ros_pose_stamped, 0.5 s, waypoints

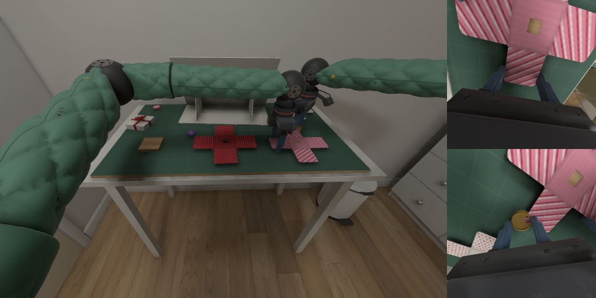R 758 -324 39, 0 1 -100, -70 72 1, 41. L 648 -210 30, 1 -1 -100, -100 0 -1, 64. Base. Head -1 39. Camera 148 -5 412, 77 -1 -64, -1 -100 0
right_pose: {position: {x: 0.7576, y: -0.3244, z: 0.0392}, orientation: {x: -0.376, y: 0.926, z: 0.006, w: 0.003}}
right_gripper: {position: 0.0407}
left_pose: {position: {x: 0.6478, y: -0.2095, z: 0.0298}, orientation: {x: -0.708, y: 0.706, z: -0.004, w: 0.000}}
left_gripper: {position: 0.0637}
base: {forward: 0.0000, left: 0.0000, turn_left: 0.000}
head: {pan: -0.015, tilt: 0.679}

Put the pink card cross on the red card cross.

right_pose: {position: {x: 0.7641, y: -0.3343, z: 0.0376}, orientation: {x: -0.374, y: 0.927, z: -0.012, w: 0.008}}
right_gripper: {position: 0.0308}
left_pose: {position: {x: 0.6434, y: -0.2041, z: 0.0285}, orientation: {x: -0.711, y: 0.703, z: 0.003, w: -0.001}}
left_gripper: {position: 0.0542}
